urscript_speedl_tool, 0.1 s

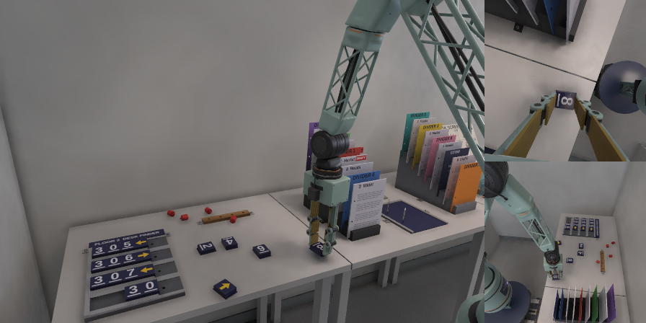R 259 587 925, 0 100 0, 54 0 -84, 49. Base. Camera 639, 0 31 95, 100 0 0

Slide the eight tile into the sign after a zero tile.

speedl(in_tool([-0.174, -0.056, -0.039, -0.06, -0.01, -1.10]), a=5)
rq_move(198)
set_base([0.000, 0.000, 0.00])
